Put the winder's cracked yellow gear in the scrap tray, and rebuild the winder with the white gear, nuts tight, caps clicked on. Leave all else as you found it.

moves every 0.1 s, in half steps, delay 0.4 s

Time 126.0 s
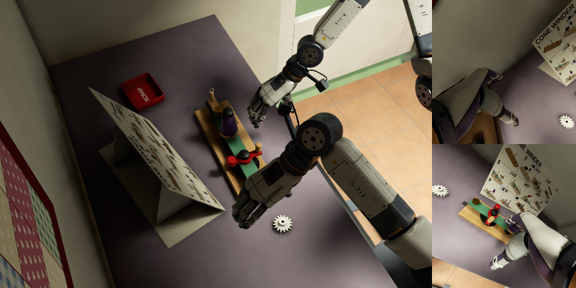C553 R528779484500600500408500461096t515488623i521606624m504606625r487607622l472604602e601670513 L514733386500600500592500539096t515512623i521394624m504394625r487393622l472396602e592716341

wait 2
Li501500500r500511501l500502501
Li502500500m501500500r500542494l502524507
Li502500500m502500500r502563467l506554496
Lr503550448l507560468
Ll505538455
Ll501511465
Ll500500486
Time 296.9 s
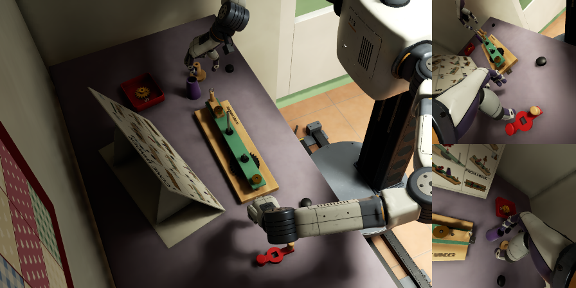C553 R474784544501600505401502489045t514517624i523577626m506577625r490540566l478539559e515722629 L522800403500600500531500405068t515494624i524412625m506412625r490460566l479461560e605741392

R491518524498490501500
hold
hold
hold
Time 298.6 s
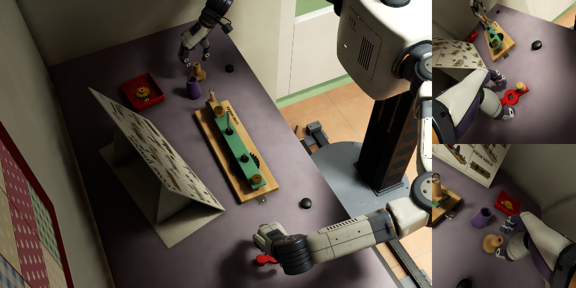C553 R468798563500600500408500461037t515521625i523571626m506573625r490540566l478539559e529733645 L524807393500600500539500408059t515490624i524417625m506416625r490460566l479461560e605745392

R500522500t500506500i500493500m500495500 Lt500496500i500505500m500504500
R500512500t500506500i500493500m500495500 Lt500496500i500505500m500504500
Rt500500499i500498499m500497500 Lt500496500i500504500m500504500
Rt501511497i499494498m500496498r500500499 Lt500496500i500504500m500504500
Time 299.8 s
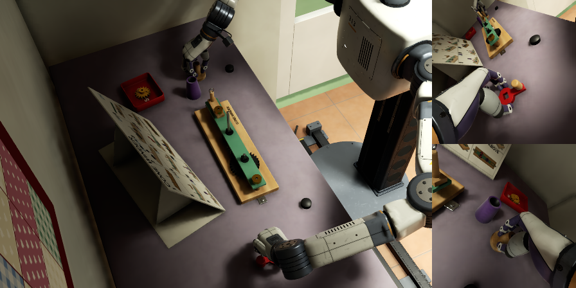C553 R468809563500600500408500461013t516532624i524557625m505563625r490540563l479539556e526734643 L524812393500600500540500408038t515480624i524429625m506427625r490460564l479461558e605745392

R501480502r500501497l500501498 L500480500t502476494m500512496r500500497l500500498
R500482500500498500500 L500480500t502475494l500500498
R500486500 L500486500r500499498l500499498
R500490500r499501499l500501499 L500492500t503474493i498513497m500513496
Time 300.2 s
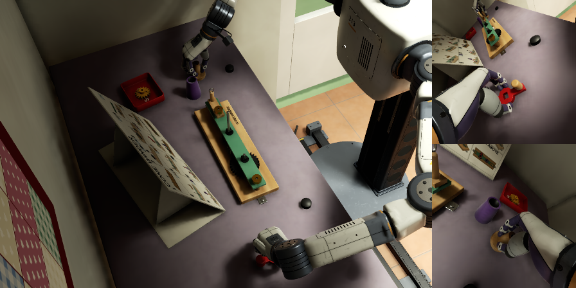C553 R468807563500600500408500461013t515532624i524556625m505564625r490540559l479539553e527733643 L524810393500600500540500408037t515480624i524429625m506428625r490460560l479461555e605744392

hold
Lr499499499l500499499
Rr500502499l500501500
L501496502t502472492i498515496m499514495r500499499l500499499
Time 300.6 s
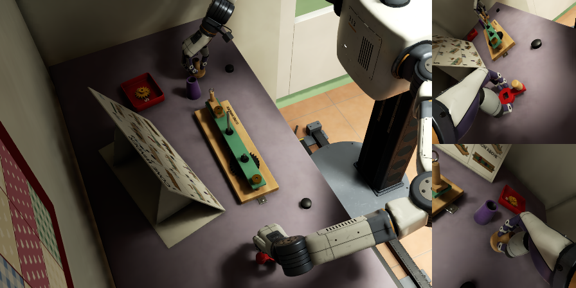C553 R468804563500600500408500461013t515532624i524556625m505564625r490541557l478540552e528733644 L524807393500600500540500408037t515480624i524429625m506428625r491460558l479460552e606743391

L498476513t503470491i498516496m499515495r500498499l500499499
L492452530t503469491
R500500500 L486440557
L481440581
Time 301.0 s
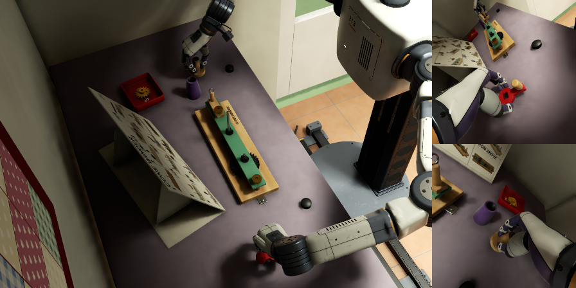C553 R468804563500600500408500461013t515532624i524556625m505564625r490543556l478542551e528733644 L524806393501600500540500408037t515480624i524429625m506428625r490459557l478459551e606743391

L477448597500498500500e496476499
L473456602e487476504
L473464604e481480506
L473468604e473482508
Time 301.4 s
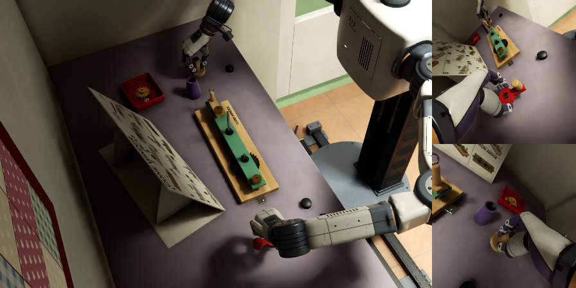C553 R468804563500600500408500461013t515532624i524556625m505564625r490543556l478542551e528733644 L521795404500600500540499408036t515480624i524429625m505428625r490457556l478458551e607739391

L474472606
L474478606502498501500
L474484608
L474490608500498500500e451486519
